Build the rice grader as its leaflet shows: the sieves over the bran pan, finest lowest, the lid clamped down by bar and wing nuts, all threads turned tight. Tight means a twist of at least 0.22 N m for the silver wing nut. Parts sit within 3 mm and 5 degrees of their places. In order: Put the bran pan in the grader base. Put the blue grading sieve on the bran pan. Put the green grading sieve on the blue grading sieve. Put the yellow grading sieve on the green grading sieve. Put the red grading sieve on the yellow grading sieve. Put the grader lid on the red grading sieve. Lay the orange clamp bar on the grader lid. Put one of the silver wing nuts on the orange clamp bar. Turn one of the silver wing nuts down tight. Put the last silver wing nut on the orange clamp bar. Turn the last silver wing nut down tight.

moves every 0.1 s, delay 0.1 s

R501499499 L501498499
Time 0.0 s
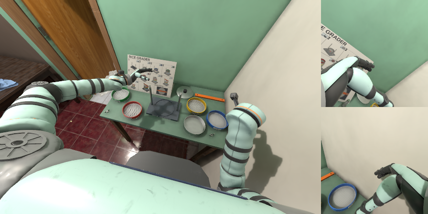C555 R586608313506587549599499490081t513490603i518589604m503590605e563626244 L482607385599501489489490401080t513510603i518411604m503411605e398572314 E513555

L503500497501500501500
L512504491503501502500
L525511483506503505500e506519496
L538516474511504508500e510532492
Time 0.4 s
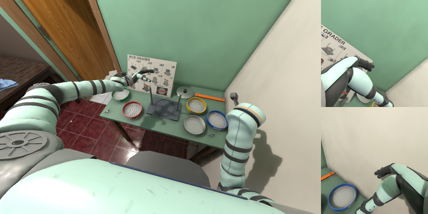C555 R586608313506587549599499490081t513490603i518589604m503590605e563626244 L486609383599504488488493401080t513510603i518411604m503411605e399574314 E513555

L545517468517502510500e513542486
L545513468521499511500e516551477
L535506474525493513500
L515500486527485516500
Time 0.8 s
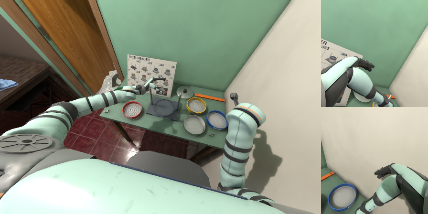C555 R586608313506587549599499490081t513490603i518589604m503590605e563626244 L504616370597523491487518403080t513510603i518411604m503410605e404592307 E513555

L489498499525477519500
L460502510520470523500e521548440
L432509513513465527500e523541436
L411517508506463529500e523532436
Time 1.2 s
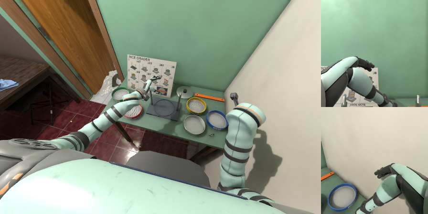C555 R586608313506587549599499490081t513490603i518589604m503590605e563626244 L493618373579549537510549414080t513510603i518411604m503410605e411614286 E513555

L404523499500465529500e523523442
L411523489496469526500e521515452
L430518484494476519500e517509464
L458511487495486511500e513505479
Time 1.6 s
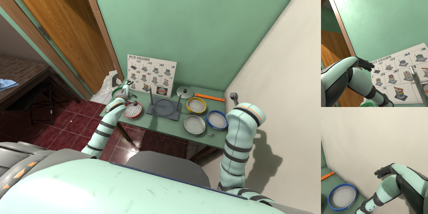C555 R586608313506587549599499490081t513490603i518589604m503590605e563626245 L452629373528573563528556422080t513510603i518411604m503410605e419624261 E513555

L485504495498494505500e508502492
L499499500
L502498500
R500499499
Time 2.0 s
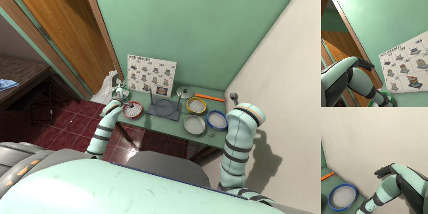C555 R586608313506587549599499489081t513490603i518589604m503590605e563626245 L444631371517576562531556423080t513510603i518411604m503410605e422625256 E513555

hold
hold
L501497499
L502496499
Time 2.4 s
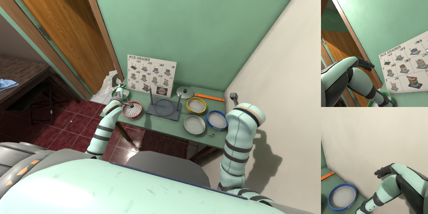C555 R586608313506587549599499489081t513490603i518589604m503590605e563626244 L444631370517576562531556423080t513510603i518411604m503410605e422625256 E513555

hold
hold
hold
B501504498
B502512494
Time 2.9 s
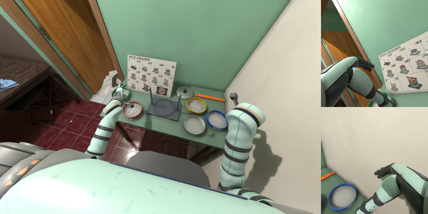C555 R586608313506587549599499490081t513490603i518589604m503590605e562626245 L444630370517576562531556423080t513510603i518411604m503410605e422625256 E513555

B503522489
B505533484
B508543479
B509550475
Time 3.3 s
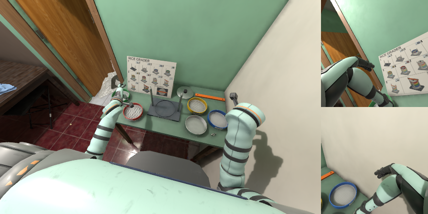C555 R585609314505587549599500490081t513490603i518589604m503590605e560626246 L443630371517576563531556423080t513510603i518411604m503410605e419625257 E513555

B510556472
B511561470
L501499500 B512564469
B512564469
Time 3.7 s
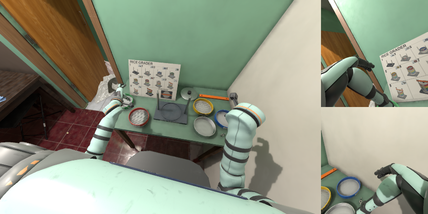C555 R586608313506587549599499490081t513490603i518589604m503590605e563626245 L444630371517576562531556423080t513510603i518411604m503410605e422625256 E513555

B512563469
B511560470
B510555473
B508549477
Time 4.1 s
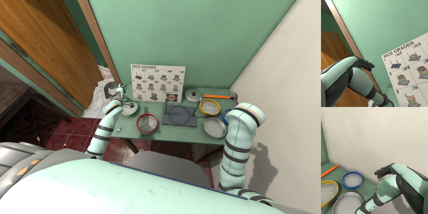C555 R586608313506587549599499490081t513490603i518589604m503590605e564626244 L445631370518576562531556423080t513510603i518411604m503410605e423625256 E513555

B507541480
B506531484
B504521490
B501510495
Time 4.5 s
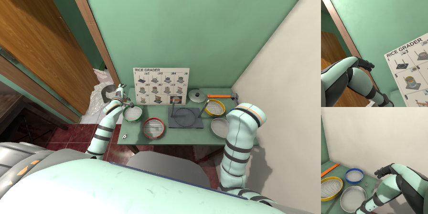C555 R587608313506587549599499490081t513490603i518589604m503590605e565626244 L446631370518576562531556423080t513510603i518411604m503410605e425625255 E513555

hold
hold
hold
hold
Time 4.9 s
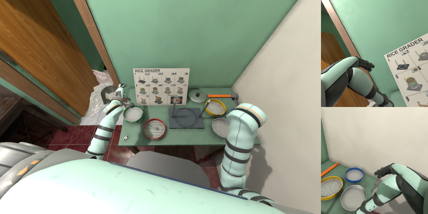C555 R587608313506587549599499489081t513490603i518589604m503590605e563626244 L445630370517576562531556423080t513510603i518411604m503410605e423625256 E513555

hold
hold
hold
hold
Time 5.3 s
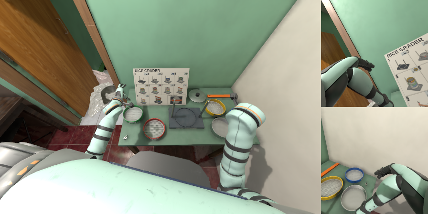C555 R586608313506587549599499489081t513490603i518589604m503590605e563626244 L444631370517576562531556423080t513510603i518411604m503410605e423625256 E513555

hold
R501500499 L501499499
R500505499e500506500 L500505499e511508498
R500512499e499514501 L500513499e520519496
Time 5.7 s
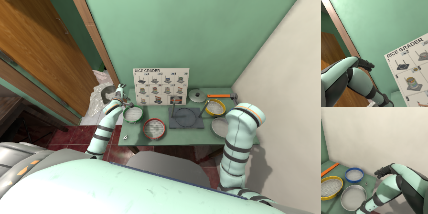C555 R586609313506587549599499489081t513490603i518589604m503590605e563626244 L444631370517576562531556423080t513510603i518411604m503410605e422625256 E513555

R500520499e499522501 L500520500e521525497
R500524500e501524499 L500523500e519526497
R501524500e501523499 L501523499e516524498
R501521499e500522501 L501521499e513523499
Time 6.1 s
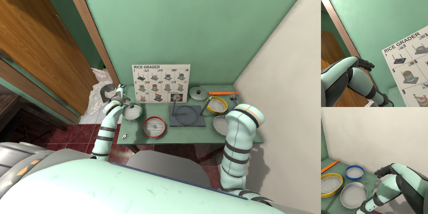C556 R586610312506587549599499489081t513490603i518589604m503590605e563626242 L444632369518576562531556423080t513510603i518411604m503410605e431627253 E513555

R500519499e499522502 L500519499e511522500
R499518499e498521503 L499517500e511522500
R500515499e497521505 L500515500e511522501
R500510499e495519509 L500509499e510521502
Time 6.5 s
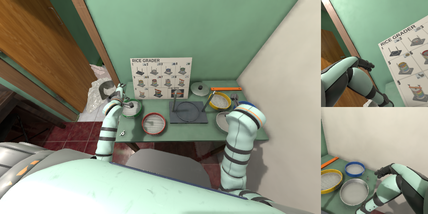C557 R585610310506587549599499489081t513490603i518589604m503590605e562626240 L443632367518576562531556423080t513510603i518411604m503410605e435627250 E513555

Le509511501
R500498499
hold
hold
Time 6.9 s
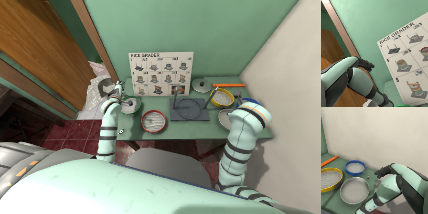C558 R585607308506587549599499490081t513490603i518589604m503590605e560625241 L443629365517576562531556423080t513510603i518411604m503410605e438627249 E513555

hold
E497499
E480494
E454485
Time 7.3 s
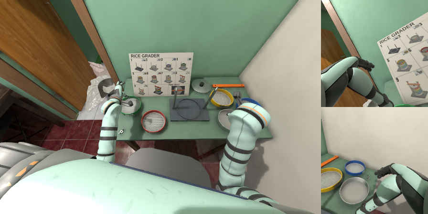C558 R585607308506587549599499490081t513490603i518589604m503590605e561626241 L443629365517576562531556423080t513510603i518411604m503410605e438627249 E512555

E434479
E433479
E454486
hold
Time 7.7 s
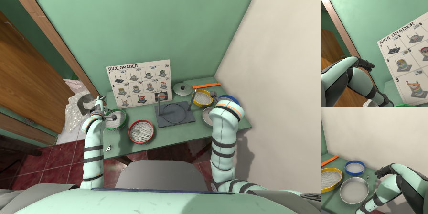C553 R563608327493587549599499516081t513490603i518589604m503590605e557627256 L411630345501576565550556434080t513510603i518411604m503410605e437628232 E498550

hold
hold
hold
hold
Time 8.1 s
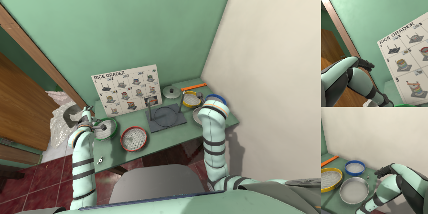C552 R558608330491587548598499521081t513490603i518589604m503590605e556627259 L406631341497576565553556436080t513510603i518411604m503410605e437628228 E495549

hold
R505498504500497500500t500502501i500498501m500497500
R511499509499492500500t500508501i500492501m500492500
R515506513499487499500t500511501i500489501m500488500
R518513517499484498500t500512500i500488500m500488500
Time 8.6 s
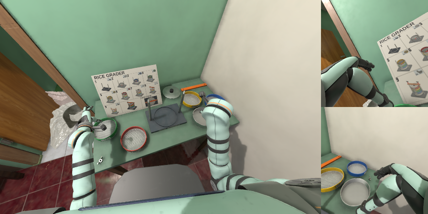C552 R561609333487588546596499529077t513494604i518584606m503585605e560627260 L406631341497576565553556436080t513510603i518411604m503410605e437628228 E495549

R520516517500482498500t500512500i500489500m500488500
R518516516501481498500t500512500i500489500m500488500e572480490
R513519513502482496500t500513500i500488500m500488500e566474487
R508522509503483495500t500513500i500489500m500488500
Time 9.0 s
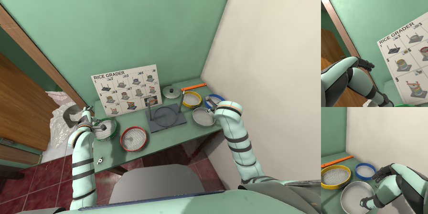C552 R568617341479589541585495553049t513508605i518570606m503570605e586621257 L406630340497576565553556436080t513510603i518411604m503410605e437628228 E495549

R502524503505483494500t500504500i500498500m500499500
R498526498506483493500t501515497i500491498m500495499
R497527495508484492500t500501500i500496500m500496500
R496529494509486492500t500501500i500498500m500497500e519485480
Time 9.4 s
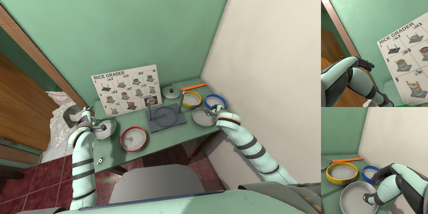C552 R569628342478588542568483572028t513521604i518560605m503563605e605612249 L406631340497576565553556436080t513510603i518411604m503410605e437628228 E495549

R496529493510487491500t501511498i500492499m500495499e513489483
R496529493511488491500t500499500i500499500m500499500e506494483
R496530493512489491500t500509498i500493499m500496499e499500483
R496530493512490491500t499494502i500504501m500501501e494505485
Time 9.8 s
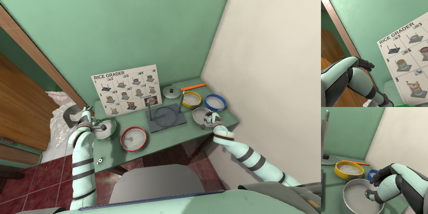C552 R568641340481584552550463578019t513525603i518555605m503558605e610607242 L406631341497576565553556436080t513510603i518411604m503410605e437629228 E495549

R497528494510493493500t499495501e491508488
R498522496507496496500e491508493
R499511498503498498500t500497500e495504497
hold
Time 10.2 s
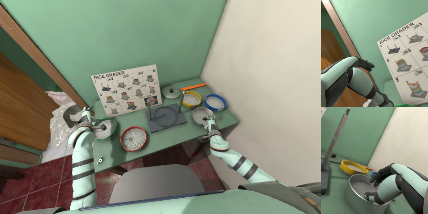C552 R567652339484578560538449577026t512520604i518558605m503559606e607610237 L406630340497576565553556436080t513510603i518411604m503410605e437628228 E495549

hold
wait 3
R499497499
hold
hold
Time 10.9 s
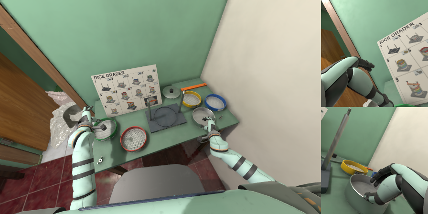C552 R567652339484578560538449577026t512520604i518559605m503559606e607610237 L406630341497576565553556436080t513510603i518411604m503410605e437628228 E495549

hold
R500505500
R500512501
R500517501501499500500
R500519500
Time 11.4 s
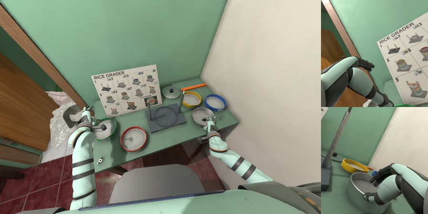C552 R567655339484578560538449577026t512520604i518559605m503559606e606611237 L406630341497576565553556436080t513510603i518411604m503410605e437628228 E495549

R500515500
R500510500
R500505499
hold
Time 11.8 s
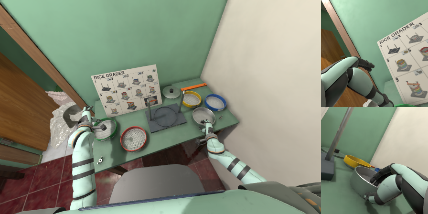C552 R567662340483578561537448577026t512520604i518559605m503559606e602614237 L406630341497576565553556436080t513510603i518411604m503410605e437628228 E495549

hold
Rt500503500i500497500m500497500
Rt500505500i500494500m500494500
hold
Rt500504500i500494500m500494500
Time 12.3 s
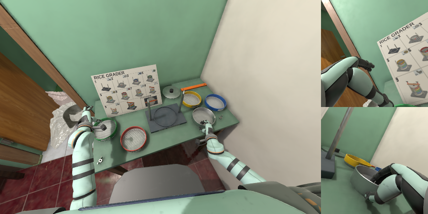C552 R567663339483578561537448577020t513523604i518555606m503555606e602614237 L406630341497576565553556436080t513510603i518411604m503410605e437628228 E495549

Rt500504500i500494500m500494500
Ri500494500m500494500
Rt500504500i500494499m500494499
Rt500504500i500494499m500494499
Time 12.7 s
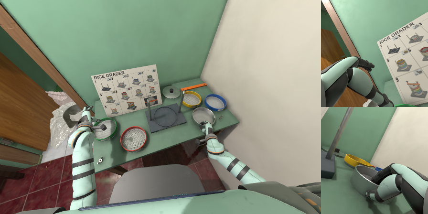C552 R567663339483578561537448577009t513527604i518548606m503548606e602614237 L406630341497576565553556436080t513510603i518411604m503410605e437628228 E495549

Rt500504500i500494500m500494500
Rt501506498i500496499m500498499
R499497500t501507497i499495497
R499493500t501512497i499489496m500497499e504497502
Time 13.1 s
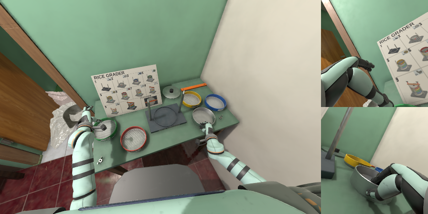C552 R567663339483578561537448577004t513528605i518547607m503543605e602614237 L406630341497576565553556436080t513510603i518411604m503410605e437628228 E495549

R500487499t501513496m500497499e507495501
R500478499t501513496i499491497m500496499e509493500
R499472499t501514495i498489495e510492500
R499474499t500515495i498487495
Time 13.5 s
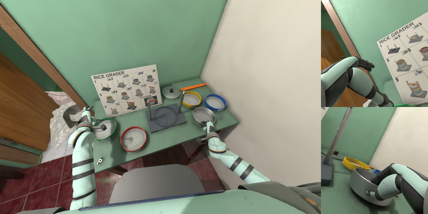C552 R567656339483578560538449577002t514530604i518546606m503542605e605612237 L406630340497576565553556436080t513510603i518411604m503410605e437628228 E495549

R499482499t500516494i499487494m501497498
R500490500
R500495500t500518493i500487494m501497498
hold
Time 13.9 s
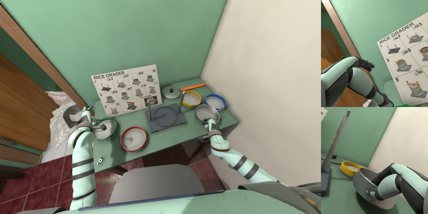C552 R567650339483578560538449577000t514530604i516544605m504541604e608609237 L406630340497576565553556436080t513510603i518411604m503410605e437628228 E495549

Rt500519493i500485494
R499497499t500520492m500496498
R495493497t500521491i499484493m500495497
R489488493501499499500t501522490i502483492m500495497
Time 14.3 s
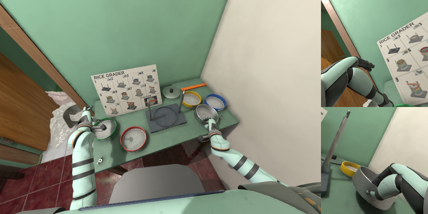C552 R567650339483578560538449577000t514531604i514544605m504541604e608609237 L406630340497576565553556436080t513510603i518411604m503410605e437628228 E495549

R480487488501497499500
R470488484500495499500t498523489i500482491m500498499e496503496
R462489481500494499500t496524489m500499500e494505498
R458491480501493499500t496525488m500497499e490508497
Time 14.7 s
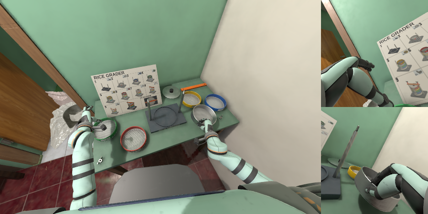C552 R556645334481578559533448579000t517532604i517543605m504540603e606610235 L406630340497576565553556436080t513510603i518411604m503410605e437628228 E495549

R455494480501492499500t496526487i499481490m500496498e486510498
R454497482500491499500e485511501
R454499486500491499500t497527486i499479489m500495497e483512505
R453501490500491499500e480513510
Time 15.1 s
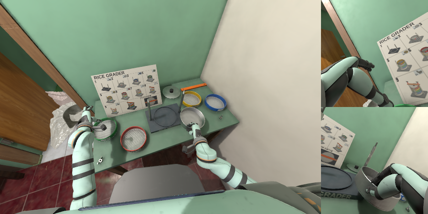C552 R537644326475578557523448582000t516532604i517543605m504540604e601615234 L406630341497576565553556436080t513510603i518411604m503410605e437628228 E495549

R452501498500491499500t497529485i499478488e478514517
R453500508500491499500e476514525
R458498520500492500500t497530484i498477487m500494497e477511534
R464497529500492500500t497531482i498476486e480507540
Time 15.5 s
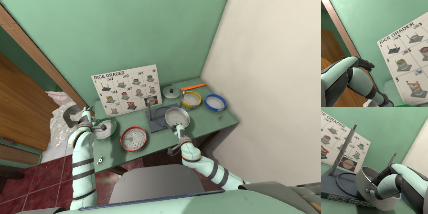C552 R516645327469579553512448584000t516532604i517543605m504540603e591621242 L406631341497576565553556436080t513510603i518411604m503410605e437628228 E495549

R472501532500493499500e484503539
R480506529500495499500t497532481m500493495e487500533
R489510518501497500500
R497512507t497534480i497475485m500492495
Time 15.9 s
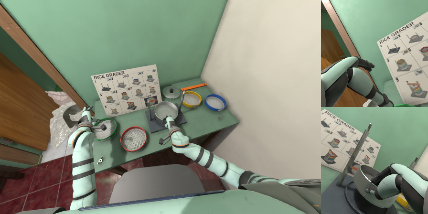C552 R504647339466579550504448585000t516532604i518543605m503540604e583623257 L406631340497576565553556436080t513510603i518411604m503410605e437628228 E495549

R500507501500499500500
hold
hold
hold
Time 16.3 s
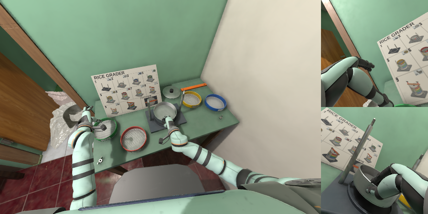C552 R504650340465580549503448585000t515532604i518543605m506540604e581623259 L406631340497576565553556436080t513510603i518411604m503410605e437628228 E495549

hold
hold
R501498499
hold
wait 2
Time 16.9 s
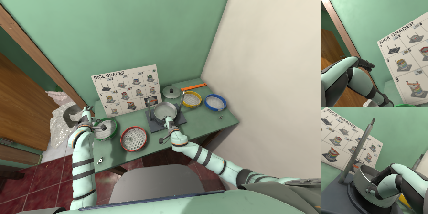C552 R504651340465580549503448585000t515532604i518543605m506540604e581623259 L406631340497576565553556436080t513510603i518411604m503410605e437628228 E495549

R502497499498500499500t497534479i497475484m498491494
R502496499495500498500
R501496498494500497500
R501496498494500497500
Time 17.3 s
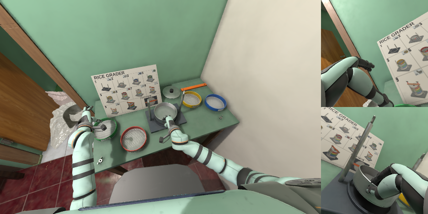C552 R505650340467583545502453588000t515533604i518543605m505540604e582623260 L406631340497576565553556436080t513510603i518411604m503410605e437628228 E495549

hold
hold
R501497499500500500500t496533480
hold
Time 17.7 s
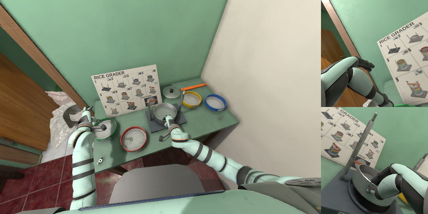C552 R505650340468586541501457590000t515533604i518543605m504541604e582622261 L406631340497576565553556436080t513510603i518411604m503410605e437628228 E495549

hold
R501500499
R501503498
R502505498i497475485m500488493
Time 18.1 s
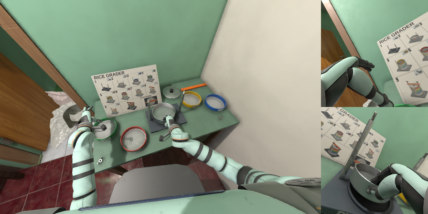C552 R505651340469586541501457591000t513533604i518543605m504543605e582622261 L406631340497576565553556436080t513510603i518411604m503410605e437628228 E495549

R502506499
R501505501t501532481i497476485m500485491
R500503502
R500504500502500500500
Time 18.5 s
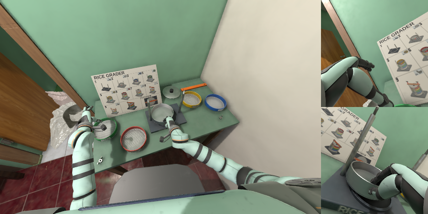C552 R506654340468586541501458591000t509534603i518542605m504544606e582622261 L406631340497576565553556436080t513510603i518411604m503410605e437628228 E495549

R500505498504500500500t504531482
R500505497505500500500
R500506497t502524488i498482490m500488493
Rt500508497i499493497m500496498
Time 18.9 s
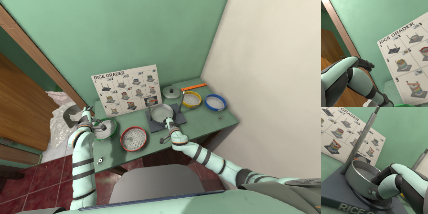C552 R506656341468584545501453588000t509534603i518542605m504544606e581623259 L406631341497576565553556436080t513510603i518411604m503410605e437628228 E495549

Rt500499500i500499500m499500500
Rt500498501i500500499m499501500
R498502499t500497500i500500499m500501499
R499501499501499500500t500497500i500500499m500502499
